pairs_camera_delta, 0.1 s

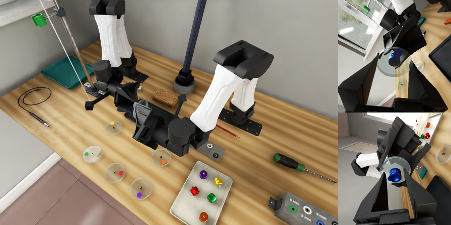R -117 -19 609, 84 41 -35, -21 84 50, 40. L -93 -12 606, -84 -41 35, 22 33 92, 69. Camera 634, -1 -64 -77

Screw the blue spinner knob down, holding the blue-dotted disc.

R: position x=-1 y=+3 z=+1 rotation rx=+7.4 ry=+3.8 rz=-3.0 grip=-25 | L: position x=+0 y=+1 z=+2 rotation rx=-6.8 ry=-3.2 rz=+2.8 grip=-10
